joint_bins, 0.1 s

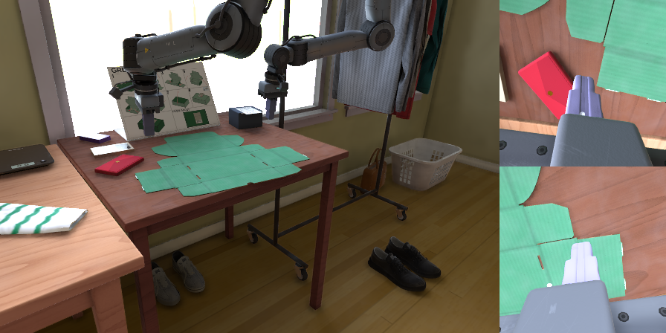R joints -6 20 -42 103 -16 -81 89, 297 -101 124, 13 -7 -99, -46 -89 0, 0. L joints 13 14 -1 70 -53 -67 -68, 496 285 123, 12 -7 -99, -88 46 -14, 0. Torso joints 724. Base. Camera -309 948 429, 51 -77 -39, -83 -55 1

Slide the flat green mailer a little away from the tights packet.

133 129 121 115 133 139 130 1 130 132 116 116 143 141 122 0 128 128 128 128
